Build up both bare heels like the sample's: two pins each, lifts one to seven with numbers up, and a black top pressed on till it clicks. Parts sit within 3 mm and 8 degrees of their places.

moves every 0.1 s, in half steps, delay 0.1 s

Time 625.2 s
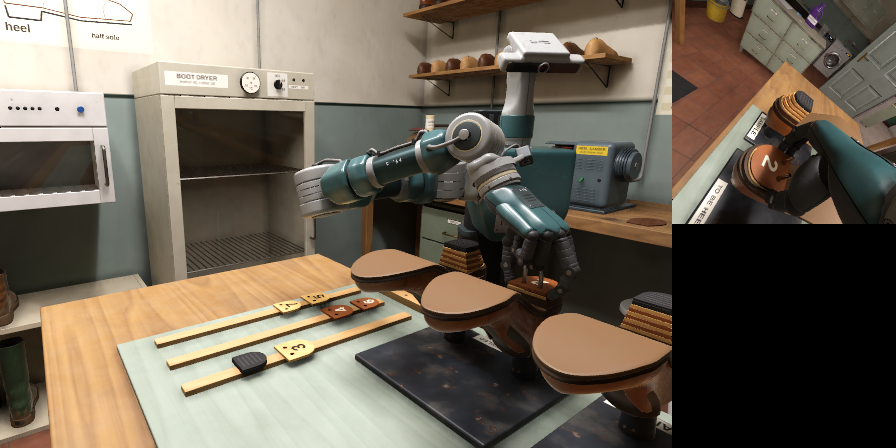C512 R568551400500600500556500417052t515512624i523579625m507580625r490543556l478542551e492529467

Rt501508500i500496500
Rt500502500i500499500m500499500r500500499l500500499
Rt500499500i500501500m501501500
Rt500499500i500502500m501502500
Rt500498500i500502500m501503500
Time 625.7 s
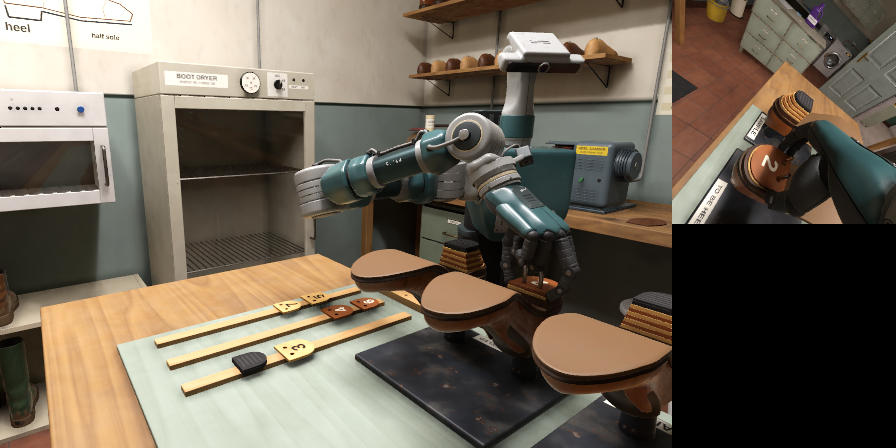C512 R568551400500600500556500417054t515511624i523580625m506580625r490542557l478541552e493529467

Rt500497500i500503500m500503500
Rt500496500i500503500m500503500
Rt500498500i500503500m500503500r500498502l500500502
R500496500m499502500r500498506l500499503
R494478498l501497504e497488503
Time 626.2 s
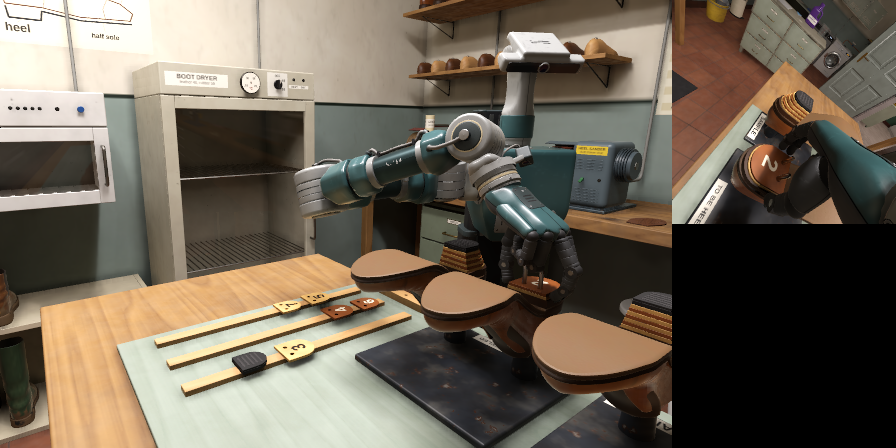C512 R568551400500600500556500417062t515508624i524584625m507585625r490542557l478541552e493529467

R485460494l501499505e500482500
R467444496r500500502
R448442502r500500502l500501503
R425462519r500500502l500500502
R408486536r500500502
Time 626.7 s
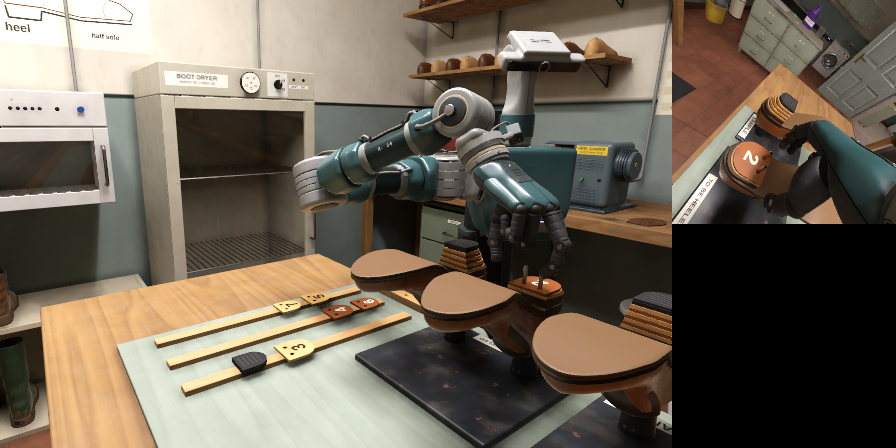C512 R561541398500600500556500417063t515508624i524585625m506586625r490540563l479540558e491525469

R400498546r500500502
R401502549
R402502545
R400500544499498502500
R400500544
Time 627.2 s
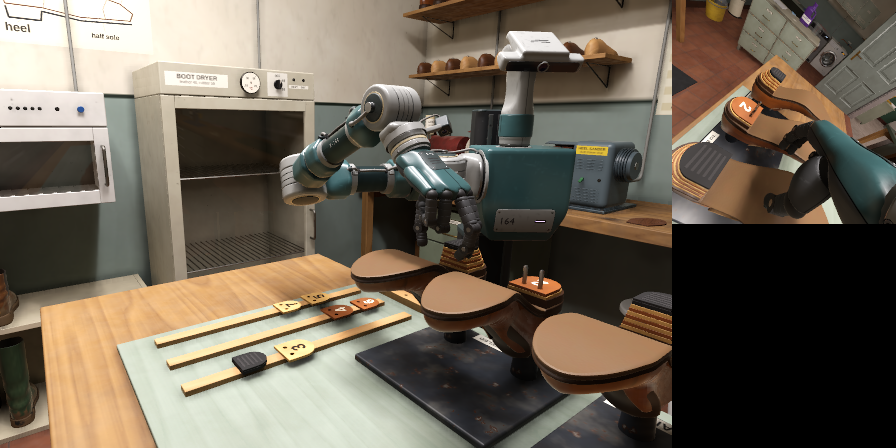C512 R535540409500600500556500417063t515508624i524585625m506586625r490540566l479539559e482526491

R400502546
R400504544
R400510540
R402526530
R406546518
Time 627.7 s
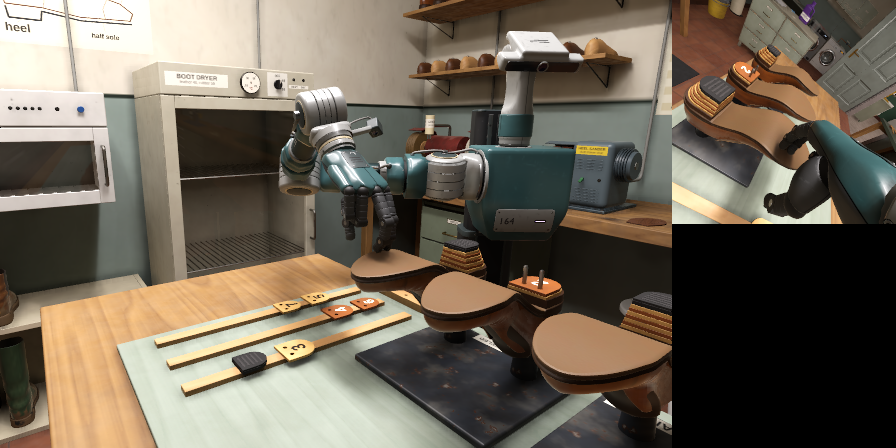C512 R507541420500600499557499418063t515508624i524585625m506586625r490540566l479539559e479524512

R418564502e498502523
R432578488e499506504
R444588477e499506491
R452592474e499506485
R465590479
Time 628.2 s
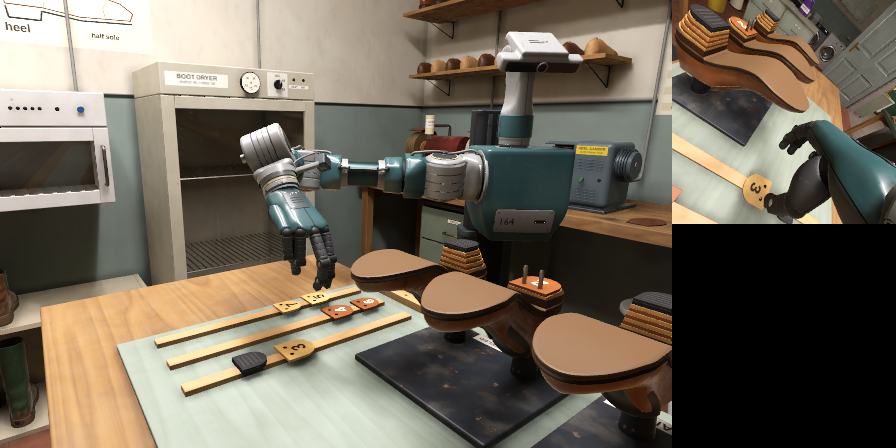C512 R488556421501600500557499418063t515508624i524585625m506586625r490540566l479539559e479525517

R477584487
R489568494
R496548499499502502500
R502526501
hold
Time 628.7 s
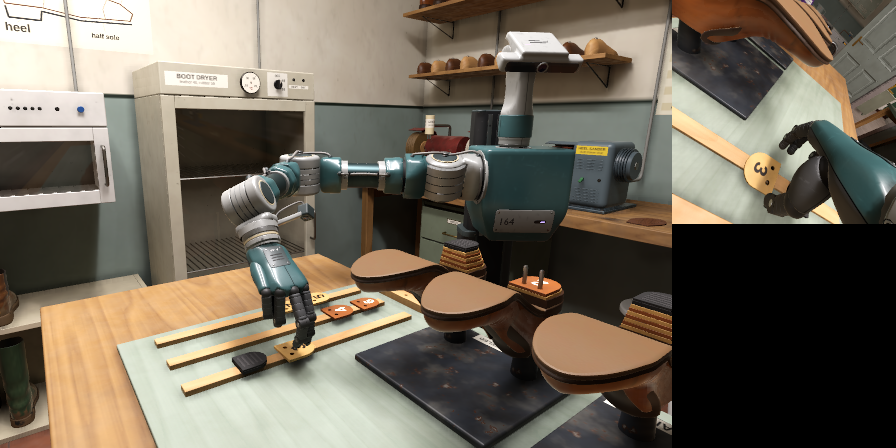C512 R480579417500600500557500418063t515508624i524585625m506586625r490540566l479539559e479526514

hold
hold
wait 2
R501514503
R499530502
R499532502
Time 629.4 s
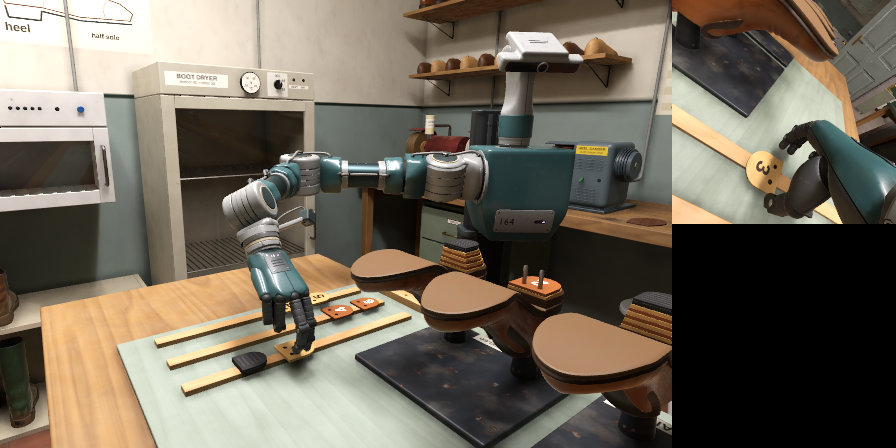C512 R480581416500600500557500418063t515508624i524585625m506586625r490540566l479539559e479526514

R502520501
R503508503
R503502503
hold
hold
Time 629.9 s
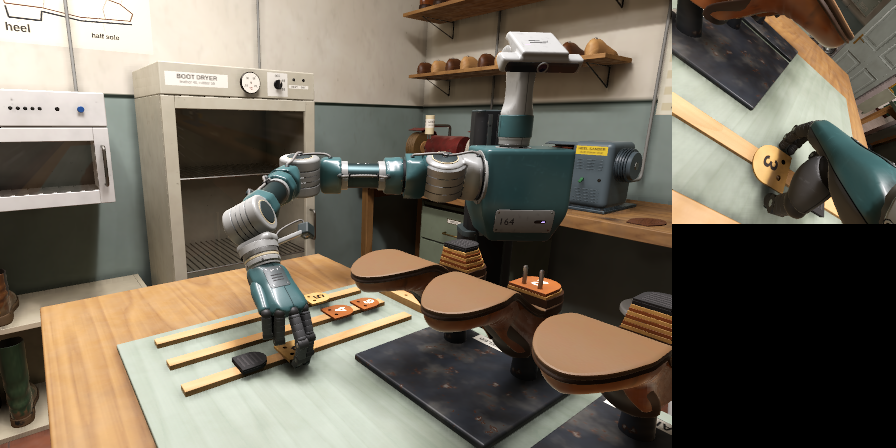C512 R480586417500600500557500418063t515508624i524585625m506586625r490540566l479539559e479526514

R502498501t500505500i500495500m500495500
hold
Rt500505500i500495500m500495500
Rt501500500i500499500m501500500
Rt501505500i500497500m500498500r500500499
Rt501511499i500495499m500495499r500500497l500500498
Rt501515498i500493499m500493498l501500497
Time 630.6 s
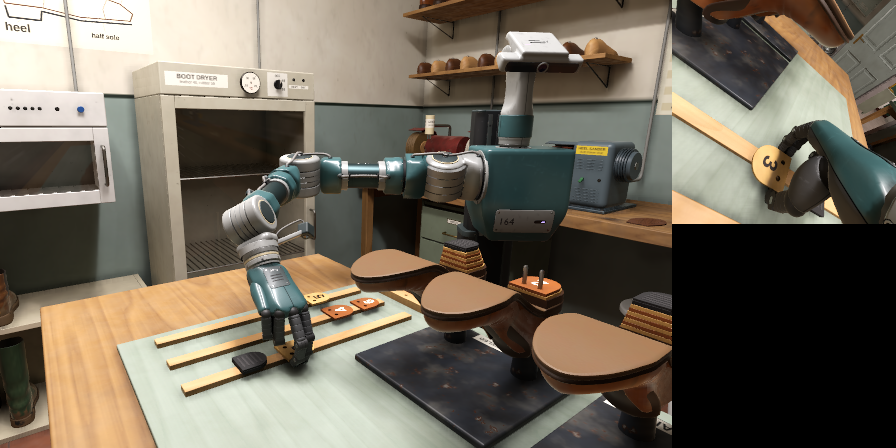C512 R480586417500600500557500418053t515512624i524580625m507581625r490540566l479539559e479526514

Ri499493499r500500497
Rt500514498i499491499m500492499r500500497l501501498
Rr500500497l500500498
R502490501t500513498i500492499m499493499r500500497l500500498
R502474501t501512499i500493500m499494499r500500497l500500498
